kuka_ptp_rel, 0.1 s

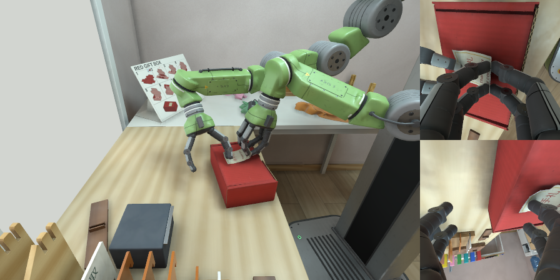R joints -1 46 24 21 81 -129 -134, 625 -50 868, -22 55 -80, -98 -14 17, 102, tips 18 -58 147, 18 59 146, -18 58 147, -18 -58 146. L joints -39 -12 82 39 27 -117 79, 500 -72 882, 31 2 -95, -95 -5 -31, 0, tips 19 6 146, 18 -6 146, -18 -6 146, -18 6 146. Torso joints 658. Base. Camera 718 470 1258, -15 -85 -51, -98 18 -1

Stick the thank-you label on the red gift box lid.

R: PTP_REL {A1 -0.01, A2 -0.03, A3 -0.16, A4 0.05, A5 -0.12, A6 0.18, A7 -0.17}
R: GRIP(100.0)
L: PTP_REL {A1 0.01, A2 0.07, A3 -0.04, A4 -0.05, A5 0.01, A6 0.00, A7 -0.01}
L: GRIP(0.5)
